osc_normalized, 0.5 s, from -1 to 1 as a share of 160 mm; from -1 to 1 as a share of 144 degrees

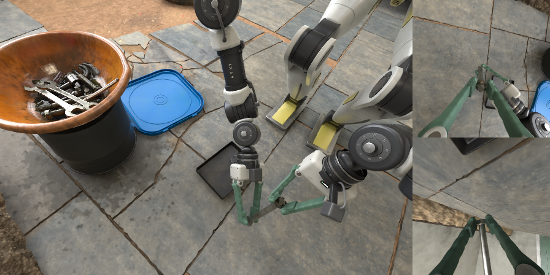R 574 14 115, 62 57 -54, -78 54 -33, 23. L 539 45 255, 26 -19 -95, -6 -98 18, 23. Camera 792 -37 747, -47 -29 -83, -62 78 8

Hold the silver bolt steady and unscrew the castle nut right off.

[0.000, 0.000, 0.000, 0.000, 0.000, 0.000, 0.99, -0.002, -0.002, 0.005, -0.111, 0.078, 0.392, 0.99]
